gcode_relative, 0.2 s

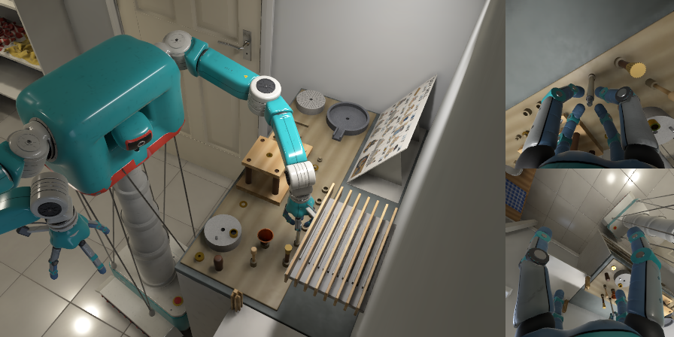R 328 -360 372, 0 0 -100, 0 100 0, 126, tips 0 -73 123, 72 0 123, 0 72 123, -72 0 123. L 608 158 137, 9 1 -100, 42 -91 2, 25, tips 0 19 123, 19 0 123, 0 -20 123, -20 0 123. Base. Camera 952 -543 1279, -39 52 -76, 79 61 1

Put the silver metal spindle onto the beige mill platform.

T2 G91 G1 X-0.4 Y-0.5 Z-13.1 A0.0 B0.0 C0.0 S16.0
T2 M100 (thumb) 0.0 -1.0 0.0
T2 M100 (index) -1.0 0.0 0.0
T2 M100 (ring) 1.0 0.0 0.0
